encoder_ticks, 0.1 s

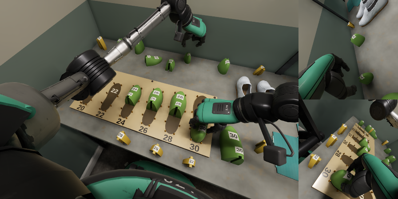R joints 77 62 -89 133 86 -50 -24, 312 -62 52, -1 0 -100, 0 100 0, 18, tips 14 23 124, 15 67 125, 6 45 63, -10 42 56, -22 41 51. L joints 64 12 -40 63 54 -65 -51, 677 44 82, 33 11 -94, -31 95 0, 27, tips 15 -18 124, 15 -76 126, 7 -44 74, -10 -40 66, -21 -39 59. Torso joints 242. Base. Head 20 51. Camera 124 26 467, 48 22 -85, 34 -94 -4
2920,2755,1036,3559,3027,1483,1771,18,14,23,124,15,67,125,6,45,63,-10,42,56,-22,41,51,2778,2188,1589,2762,2661,1304,1466,27,15,-18,124,15,-76,126,7,-44,74,-10,-40,66,-21,-39,59,242,0,0,2048,2277,2630

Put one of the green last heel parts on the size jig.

2915,2753,1032,3555,3020,1487,1769,3,16,47,117,18,44,118,7,45,62,-10,43,56,-21,41,52,2778,2188,1589,2762,2661,1304,1466,27,15,-18,124,15,-76,125,7,-44,74,-10,-40,66,-21,-39,59,242,0,0,2048,2277,2629
